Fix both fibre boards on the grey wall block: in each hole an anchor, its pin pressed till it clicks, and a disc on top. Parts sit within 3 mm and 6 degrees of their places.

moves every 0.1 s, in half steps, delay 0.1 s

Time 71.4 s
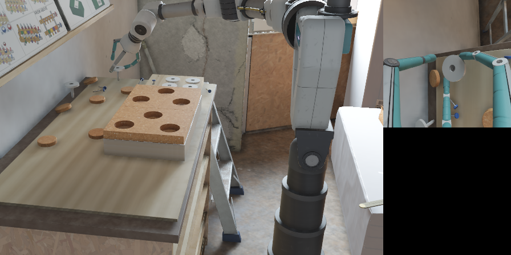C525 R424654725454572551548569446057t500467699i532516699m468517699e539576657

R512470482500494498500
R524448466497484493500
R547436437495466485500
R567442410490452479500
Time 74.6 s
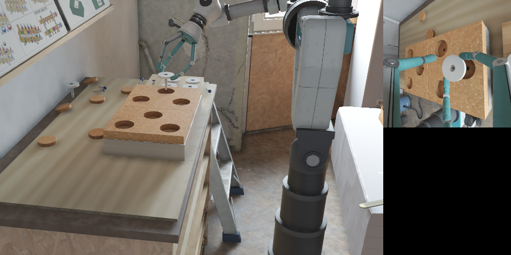C525 R478634641447570453552571547057t500467698i532516699m468516699e605568663

R501556496m506499499
R503536497t500497501i497501500m503501500
R503516497t500491501i503504500m496504500
R501502496t500487500i507506500m492507500
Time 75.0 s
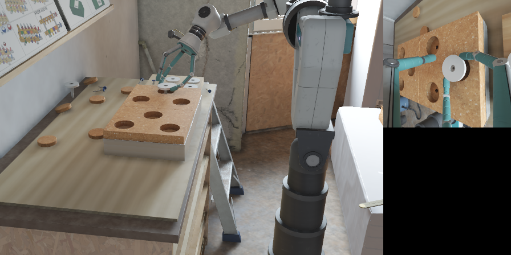C525 R478643641447570453552571547059t500466699i533517699m468517699e603569663

Rt500490500i508506500m492506500
Ri505504500
Ri502501500m498501500
hold
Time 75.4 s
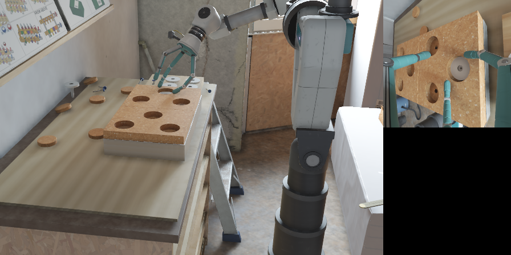C525 R478644641447570453552571547080t500454699i540523699m460523699e602569663

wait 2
R509478506505498495500
R518464518515496489500t500503500i497499500m502499500
R536468543529492478500t500505500i496498500m504498500
R550490562545488465500i496498500
R559508576553484456500t500505500i494497500m506496500
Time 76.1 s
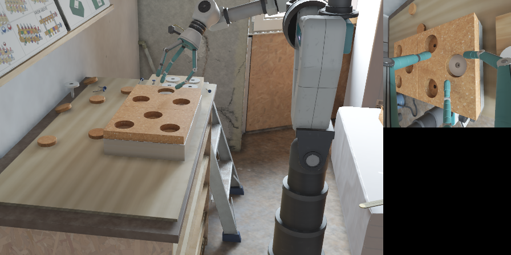C525 R481640644452577457555564554075t500457699i538522699m461522699e603568663

R560514583555484453500t500514498i482490497m518490497
R562514583554482450500t500499500i500500501m501500500
R558516578550484452500t500495501i505503501
R546526559540486460500t500492501
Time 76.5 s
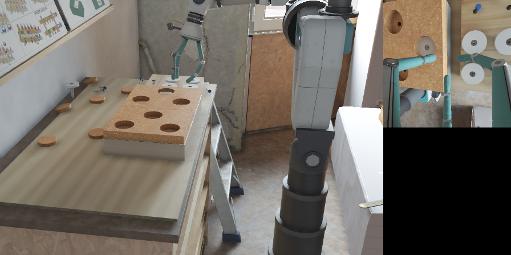C525 R493644660479596482561528574050t500467698i526515698m474515698e597567664

R532534540527492471500
R518526518
Rm499500500
R504500499502498498500
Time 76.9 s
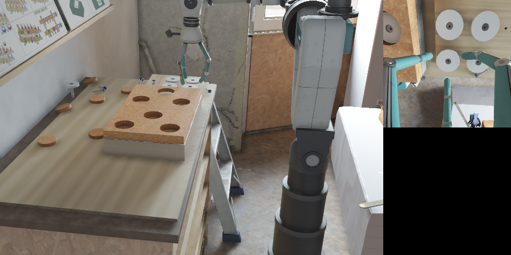C525 R501649670498600498560502580069t500459699i535521700m465521699e591568665

R501498496
hold
hold
hold
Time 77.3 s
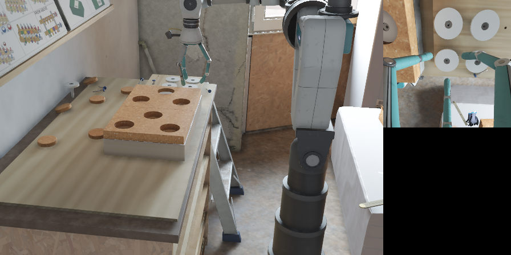C525 R501650670500600500559500581069t500459699i535521700m465520699e590568666

R503508497
R501522494
R501532494
R499530494
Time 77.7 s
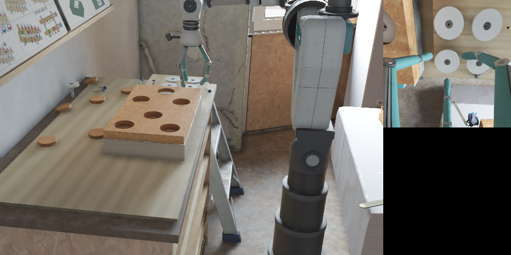C525 R501653670500600500559500581069t500459699i535521700m465520699e590568666

R501520496
hold
hold
Rt500503500i498498500m502499500
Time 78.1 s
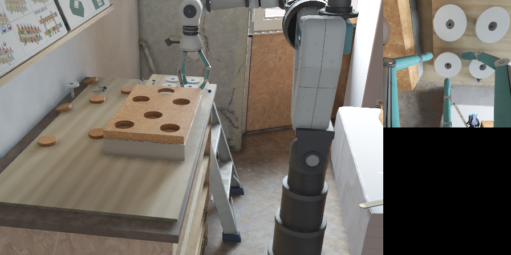C525 R501656670500600500559500581069t500459699i535521700m465520699e589568666

Rt500505500i496497500m504497500
Rt500505500i496497500
Rt500505500i495498500m504498500
Rt500505500i495498500m504498500
Rt500505500i495497500m504498500
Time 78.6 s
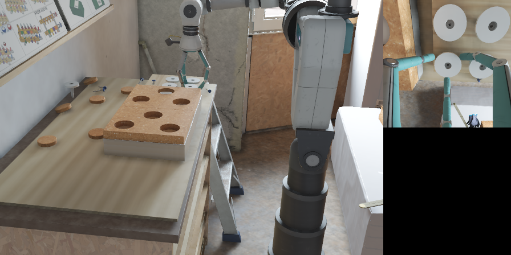C525 R501656670500600500559500581060t500464699i532518700m468518699e589568666

Rt500505500i495497500m504498500
Rt500501500i500500499m500501500
Rt500504499i494497498m506497499
Rt500508498i488493497m511493497
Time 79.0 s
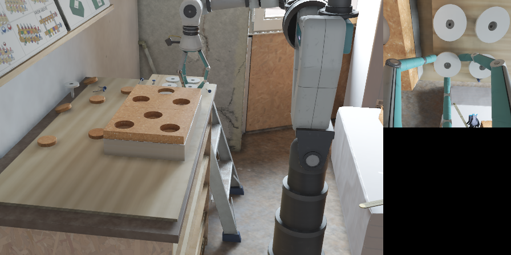C525 R501656670500600500559500581053t500468700i529517700m470517700e589568666

Rt500511497i484491496m516490496
Rm515491496
hold
hold
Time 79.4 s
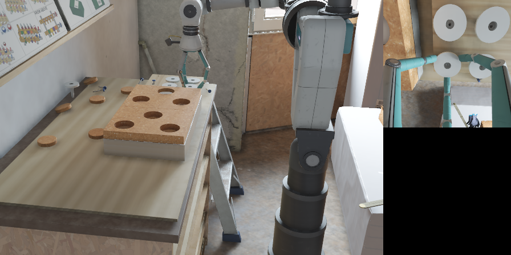C525 R501656670500600500559500581051t500470699i527517699m472516699e589568666

R501470496
R501442494
R500416484500506500500
R497406467500514500500
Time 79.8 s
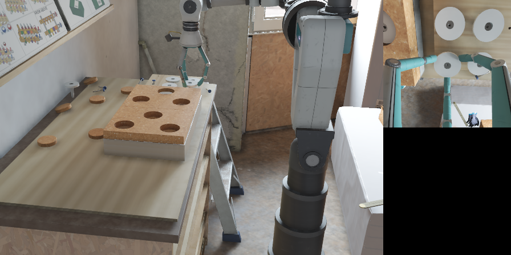C525 R501651670500600500559500581051t500470699i527517699m472516699e590568666

R493406437500528500500
R489414410500540502500i486490496
R486432386500552502500
R485452374498558500500
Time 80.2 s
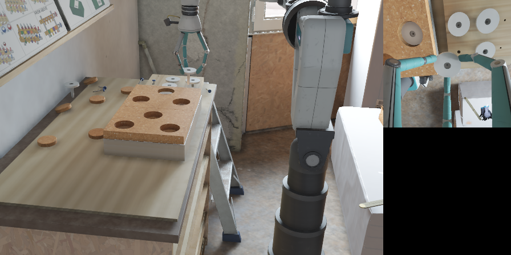C525 R499635658499600500572501569051t500470699i527516699m472516699e589567666

R485472366498560500500
R483486363498562500500
R485496364498562502500e440502501
R486500370496560501500e437500498
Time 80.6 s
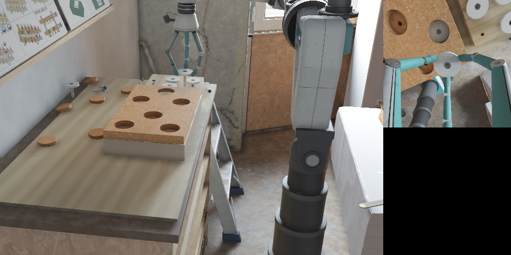C525 R496631635498600500592502538051t500470699i527516699m472516699e581568666

R488512397498548502500e451498499
R493524429498532500500
R498522463498518500500
hold
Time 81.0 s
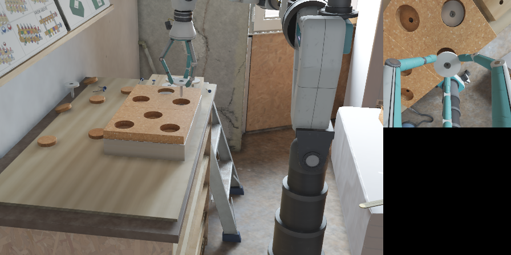C525 R493634618498600500599502512050t500470699i527516699m472516699e570568666

hold
hold
hold
R502524498
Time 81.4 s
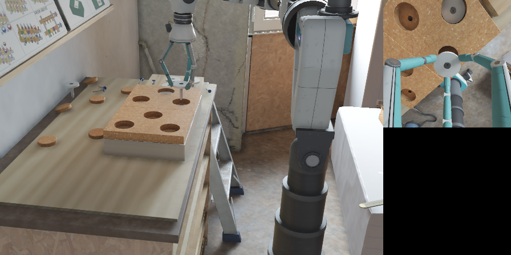C525 R493635617498600499599502510050t500470699i527516699m472516699e569568666

R504550499
R505568497
R503564497t500508499i490493498m511494498
R503544497t500503499i496498499m504498499
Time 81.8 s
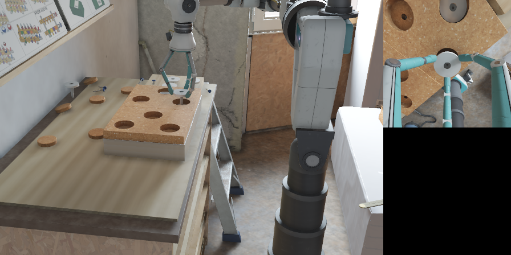C525 R494643618498600499599502510051t500469699i527516699m472516699e570570666

Rt500499500i501500500m499500500
Rt500499500i501501500m499500500
Rt500498500i501501500m498501500
Rt500498500i502501500m498501500
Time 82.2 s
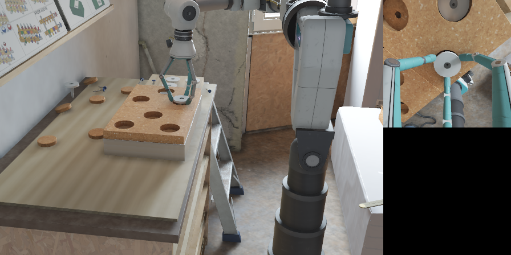C525 R494648617498600499599502510054t500468699i529517699m470517699e570571666

Rt500495500i504502500m496502500
Rm497502500
Rm498501500
Rt500498500
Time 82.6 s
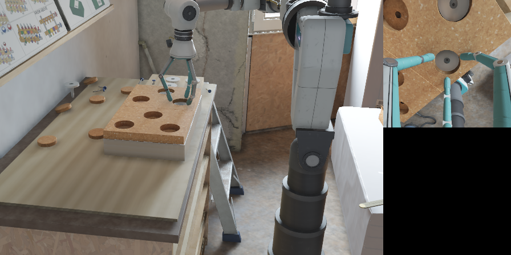C525 R494648617498600499599502510063t500462699i533519699m467519699e570571666

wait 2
R497478514500494500500
R493462533502484500500t500498500i503501500m498501500
R483462570502468500500
R477478604502454500500i502501500
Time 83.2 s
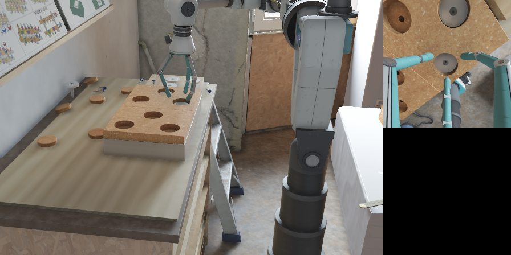C525 R493644621498600499599502516066t500460699i534520699m466520699e571570666

R470492627502444498500
R470498635502442498500
R468500634502440500500
R471504633502440500500
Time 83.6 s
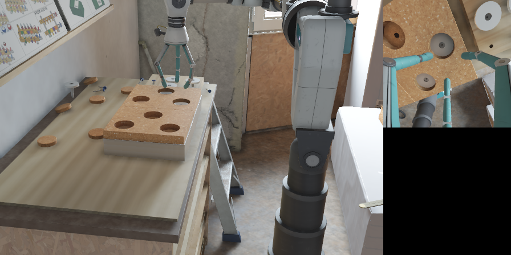C525 R488643640499600499590501543068t500460699i535520699m465520699e575570666

R471510631502440500500
R472520625504444499500
R478530598504456501500
R486538564504470501500
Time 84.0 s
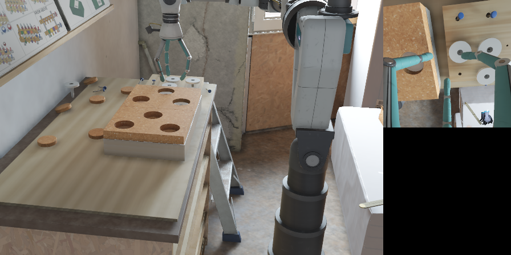C525 R483645667500600499567501574068t500460699i535520699m465520699e573570666

R495528530502484500500
hold
R500500498
hold
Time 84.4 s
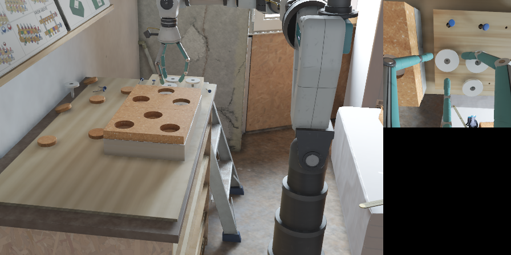C525 R481650673500600499559500581068t500460699i535520699m465520699e570571666

hold
R501508496
R501520496
R501530496
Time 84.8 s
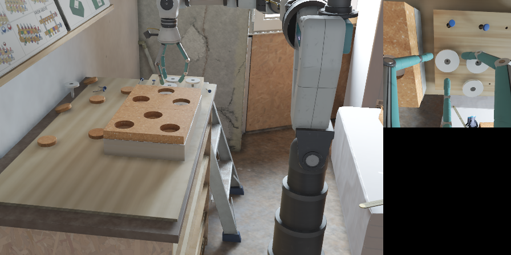C525 R481651673500600500559500581068t500460699i535520699m465520699e571572666

R503530497e498502500
R501518496e498498500
R501506496
hold
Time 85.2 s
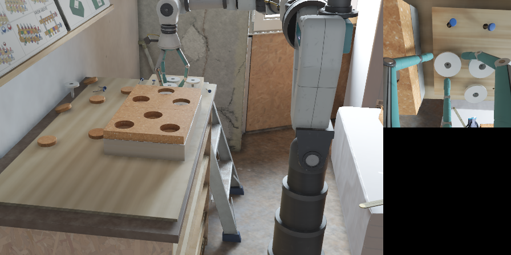C525 R481656673500600500559500581068t500460699i535520699m465520699e570572665

Rt500502500i498499500m502499500
Rt500504500i496498500m504498500
Ri496498500
Rt500504500i496498500m504498500
Rt500504500i496498500m504498500
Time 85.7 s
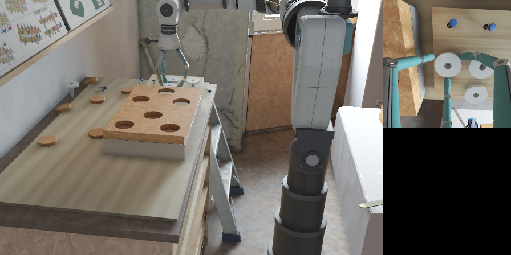C525 R481656673500600500559500581061t500463699i532518699m468518699e570572665

Rt500504500i496498500m504498500
Rt500504500i496498500m504497500
Rt500504500i496498500m499500500
Rt500499500i499500500m501500500
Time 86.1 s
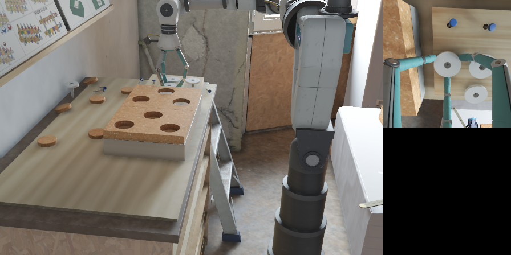C525 R481656673500600500559500581054t500468699i529517700m471517700e570572665

Rt500503500i494496499m507497499
Rt500507498i489493497m514493497
Rt500511498i485491496m515491496
hold
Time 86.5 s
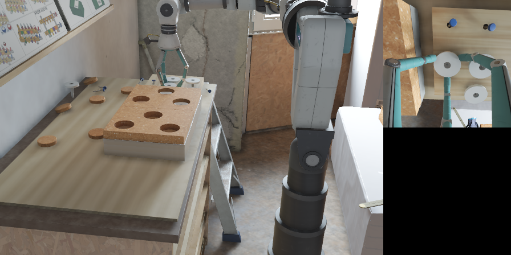C525 R481656673500600500559500581052t500468699i528516700m472516700e570572665

Rt500510498
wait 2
R502470498
R501442496
R496414483500498502500
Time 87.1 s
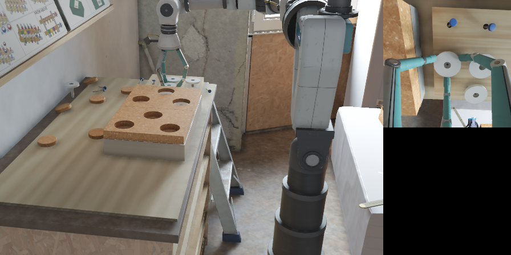C525 R481656673500600500559500581051t500469699i528516699m472516699e570572666

R489404465500496502500
R477404438500492502500
R464414412500490500500
R456434392500486500500
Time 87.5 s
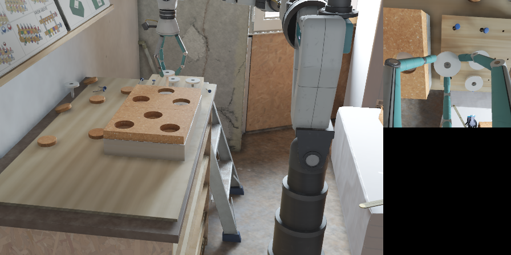C525 R480642669499600499558501582051t500469699i528516699m472516699e569569666

R451452381498486500500
R450474372498486502500e434496485
R449486370498486502500m514493497e428498482
R449494370497484503500e431494481
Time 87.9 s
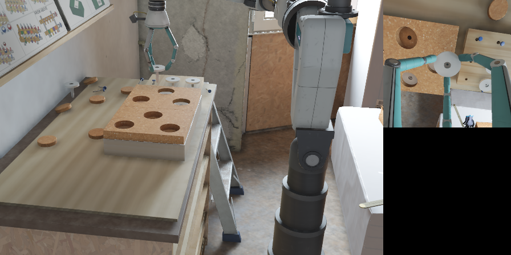C525 R470631648499600499550502586051t500469699i528516699m472516699e559568664

R451500377497484503500e428504476
R460512403498488502500e441506479
R476524431498492502500
R489524465
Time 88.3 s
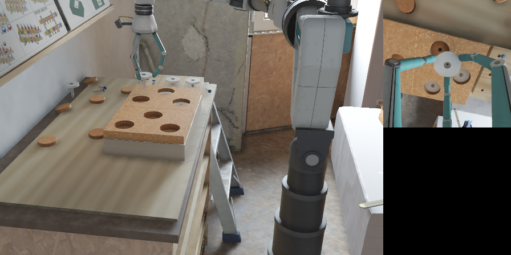C525 R462631629497600498543503590051t500469699i528516699m472516699e546568660

hold
hold
hold
hold
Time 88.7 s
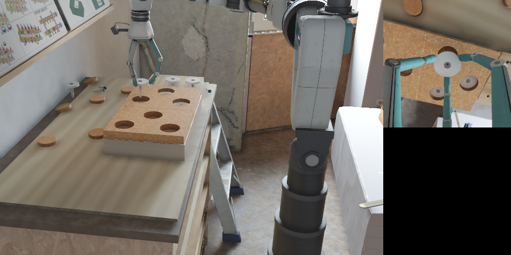C525 R459634623497600497541504591051t500469699i528516699m472516699e543569659

hold
R503514497
R503532497
R503548497
R503548497
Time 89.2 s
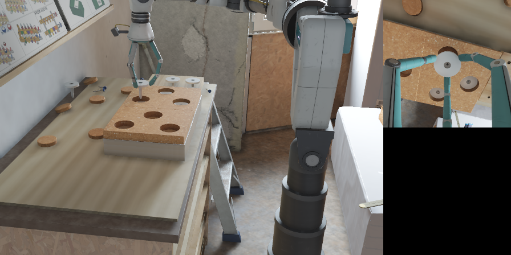C525 R459636623497600497541504591051t500469699i528516699m472516699e543570659

R503546497
R503540497t500507498i489495497m510494497
R500526498t500502499i496498499m503498499
R500512498t500499500i501500500m499500500
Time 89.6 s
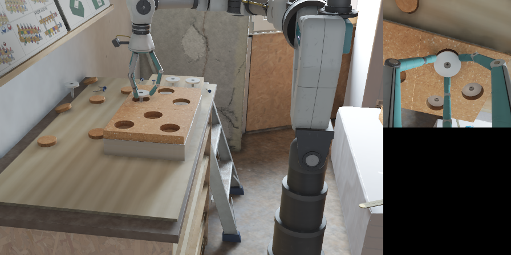C525 R459646623497600497541504591051t500469699i528516699m472516699e544573659

Rt500499500i501500500m499501500
Rt500498500i502501500m499501500
Rt500498500i502501500m498501500
Rt500495500i504502500m497502500
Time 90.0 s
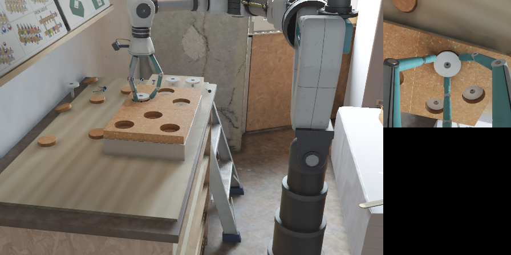C525 R459648623497600497541504591055t500467699i529517699m470517699e544573659

Rt500496501m497502500
Rt500497501
hold
hold
hold
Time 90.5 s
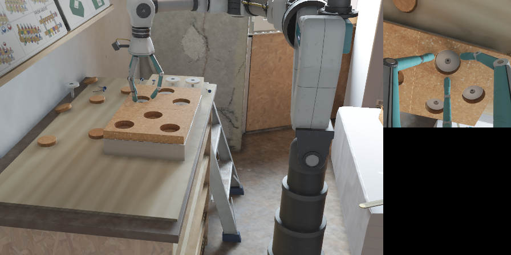C525 R459647623497600497541504591063t500462700i533519699m467519699e544573659

R507478514500504500500
R515464536500510500500t500497500i502502500m497501500
R529466574502520498500
R540486605502528498500
R548500627500534498500
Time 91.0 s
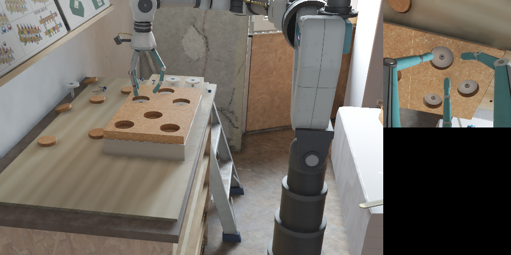C525 R461643629497600497545504589067t500460700i534520699m465520699e548572660

R550506634500536498500
R550504636500536498500
R548504634503536497500
R548506634503536497500
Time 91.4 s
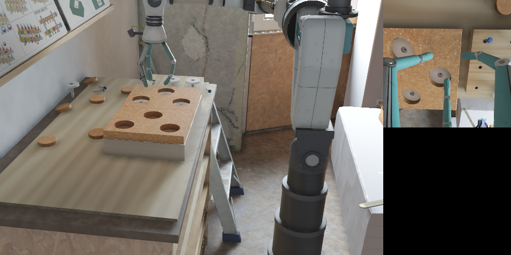C525 R470644652498600498563503577069t500459700i535521699m465520699e560571664

R548506634502536498500
R548504634502536498500
R547506629502534498500
R537516600502526498500
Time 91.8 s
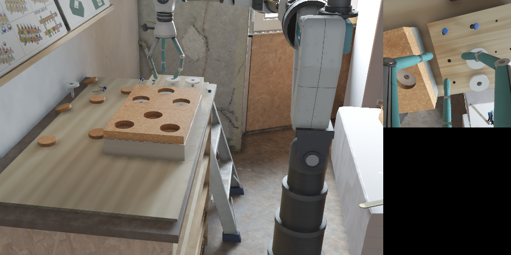C525 R478646676499600498579502561069t500459700i535521699m465520699e568571665

R526526569504518499500
R513522534504510501500
R508512512
hold
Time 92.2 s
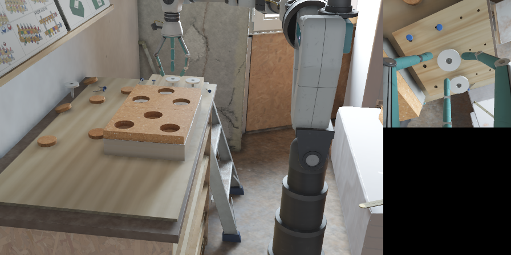C525 R483649691500600499586501551069t500459700i535521699m465520699e570571666

R503496497500500500500
R501496496
hold
R501498496
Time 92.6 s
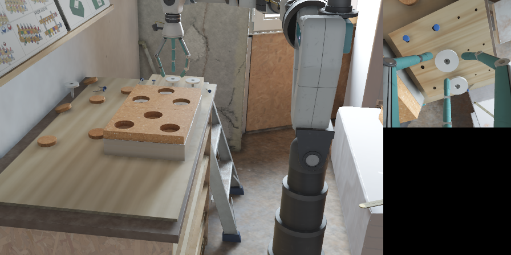C525 R484650692500600500587500550069t500459700i535521699m465520699e570572666

R501508496
R501520494
R501528494
R503528495
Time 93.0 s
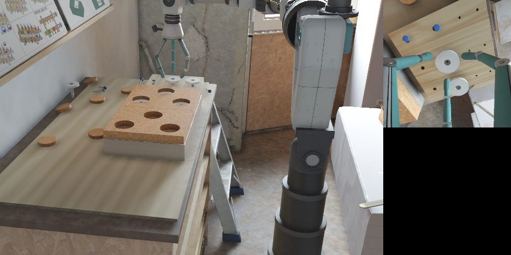C525 R484652692500600500587500550069t500459700i535521699m465520699e570572665

R503518497
hold
hold
Rt500503500i498498500m502499500
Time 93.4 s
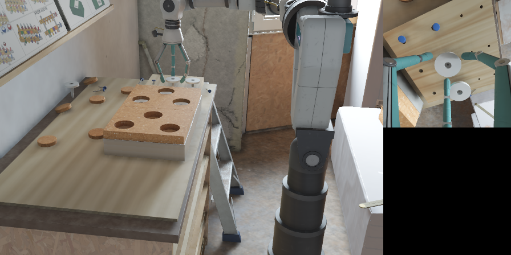C525 R484656691500600500587500550069t500459700i535521699m465520699e570573665

Rt500505500i496497500m504498500
Rt500505500m504498500
Rt500505500i496498500m504498500
Rt500505500i496498500m504498500
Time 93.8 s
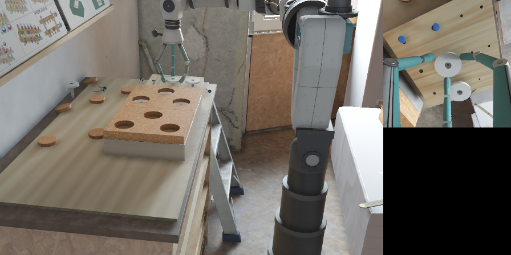C525 R484656691500600500587500550060t500464700i531518699m468518699e570573665

Rt500505500i496498500m504498500
Rt500505500i496497500m504498500
Rt500501500i499500500m501500500
Rt500505499i494497499m506496499
Rt500509497i488494497m511493497
